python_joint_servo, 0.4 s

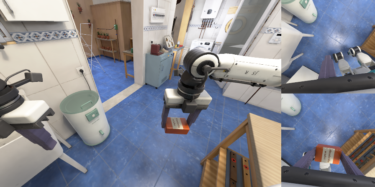R joints 104 59 -88 129 -76 96 -91, 339 -220 976, 0 0 -100, -31 -95 0, 88. L joints 94 54 -72 122 104 -107 58, 361 220 1006, 0 0 -100, -21 -98 0, 0. Torso joints 331. Base. Camera 154 -21 1314, 77 -21 -60, -26 -97 0
right.servo_j([1.807, 1.026, -1.536, 2.246, -1.327, 1.674, -1.593])
right.gripper.move(0.088)
left.servo_j([1.641, 0.944, -1.259, 2.129, 1.808, -1.862, 1.018])
left.gripper.move(0.000)
torso.move(0.331)
base.move(0.000, 0.000, 0.000)

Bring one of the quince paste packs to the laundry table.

right.servo_j([1.808, 1.030, -1.534, 2.244, -1.324, 1.676, -1.598])
right.gripper.move(0.083)
left.servo_j([1.641, 0.939, -1.260, 2.129, 1.807, -1.862, 1.022])
base.move(0.120, -0.015, -0.246)
